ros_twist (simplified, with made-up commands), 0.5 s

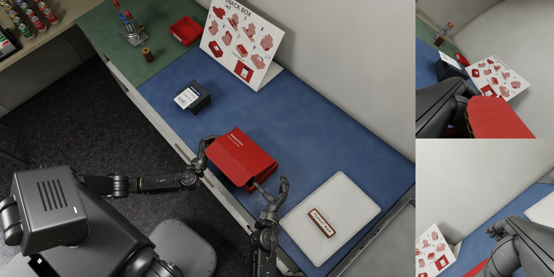R 507 -264 1037, 55 82 -15, 81 -57 -12, 81, tips 12 -10 103, 18 89 104, 4 89 106, -10 90 102, -23 85 87. L 557 -6 969, 90 -44 -4, -44 -90 -3, 0, tips 14 -34 104, 18 -44 105, 3 -44 105, -10 -44 102, -23 -46 91. Base. Camera 223 -360 1979, 27 35 -90, 61 -78 -12

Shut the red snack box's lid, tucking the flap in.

right_twist: {linear: {x: 0.142, y: 0.122, z: -0.069}, angular: {x: 0.19, y: 0.18, z: 0.58}}
right_gripper: {position: 0.081}
right_thumb: {thumb_x: 0.000, thumb_y: 0.000, thumb_z: 0.000}
right_index: {index_x: 0.000, index_y: 0.000, index_z: 0.000}
right_middle: {middle_x: 0.000, middle_y: 0.000, middle_z: 0.000}
right_ring: {ring_x: 0.000, ring_y: 0.000, ring_z: 0.000}
right_little: {little_x: 0.000, little_y: 0.000, little_z: 0.000}
left_twist: {linear: {x: 0.000, y: 0.000, z: 0.000}, angular: {x: 0.00, y: 0.00, z: 0.00}}
left_gripper: {position: 0.000}
left_thumb: {thumb_x: 0.000, thumb_y: 0.000, thumb_z: 0.000}
left_index: {index_x: 0.000, index_y: 0.000, index_z: 0.000}
left_middle: {middle_x: 0.000, middle_y: 0.000, middle_z: 0.000}
left_ring: {ring_x: 0.000, ring_y: 0.000, ring_z: 0.000}
left_little: {little_x: 0.000, little_y: 0.000, little_z: 0.000}
cmd_vel: {linear: {x: 0.000, y: 0.000}, angular: {z: 0.000}}
